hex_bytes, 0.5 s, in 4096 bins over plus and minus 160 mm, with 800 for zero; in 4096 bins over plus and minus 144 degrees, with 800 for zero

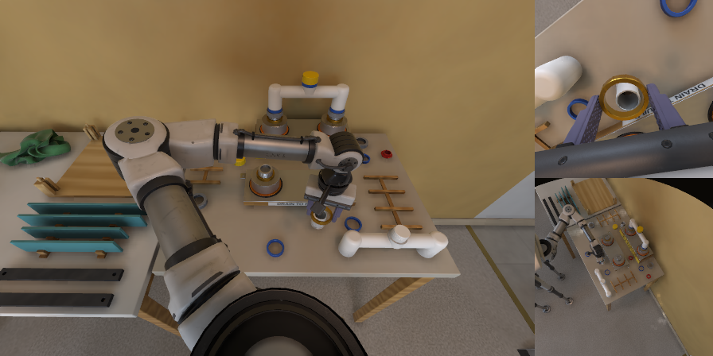R 148 530 338, -1 100 0, -95 -1 31, 57. Base. Camera 1420, 0 75 66, 100 0 0

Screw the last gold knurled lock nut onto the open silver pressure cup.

31473562F7FD8024EE838800800800
